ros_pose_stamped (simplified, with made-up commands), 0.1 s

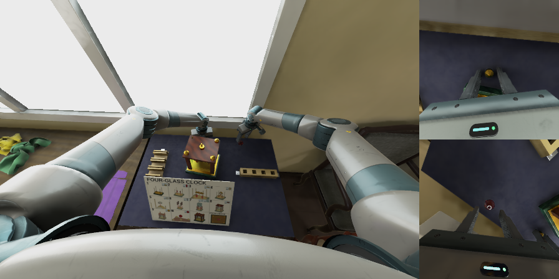R 710 -180 855, 12 8 -99, -54 84 0, 60. L 669 88 798, 0 0 -100, 24 -97 0, 46. Base. Camera 131 4 1630, 58 4 -81, 7 -100 0
right_pose: {position: {x: 0.7104, y: -0.1795, z: 0.8550}, orientation: {x: -0.283, y: 0.957, z: 0.020, w: 0.068}}
right_gripper: {position: 0.0602}
left_pose: {position: {x: 0.6690, y: 0.0875, z: 0.7983}, orientation: {x: -0.993, y: -0.119, z: 0.002, w: 0.000}}
left_gripper: {position: 0.0461}
base: {forward: 0.0000, left: 0.0000, turn_left: 0.000}

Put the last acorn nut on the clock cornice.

right_pose: {position: {x: 0.7103, y: -0.1794, z: 0.8549}, orientation: {x: -0.283, y: 0.957, z: 0.020, w: 0.068}}
left_pose: {position: {x: 0.6683, y: 0.0867, z: 0.7959}, orientation: {x: -0.993, y: -0.119, z: 0.000, w: 0.000}}
base: {forward: 0.0001, left: 0.0001, turn_left: 0.000}
